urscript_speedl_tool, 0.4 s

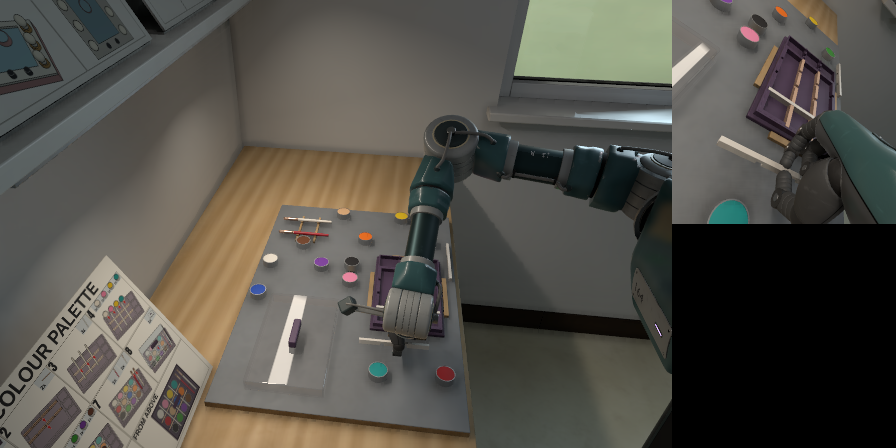R 129 759 672, 0 100 0, 24 0 97, 0, tips 17 37 106, 19 54 108, 6 45 63, -10 41 57, -22 41 52. Base. Camera 798, 1 57 82, 100 -1 0

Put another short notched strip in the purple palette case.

speedl(in_tool([-0.006, 0.136, -0.042, -0.02, 0.01, 0.00]), a=5)
rq_move(255)
set_thumb([0.000, 0.000, 0.000])
set_index([0.000, 0.000, 0.000])
set_middle([0.000, 0.000, 0.000])
set_ring([0.001, 0.003, -0.004])
set_little([0.000, 0.000, 0.000])
set_base([0.000, 0.000, 0.000])
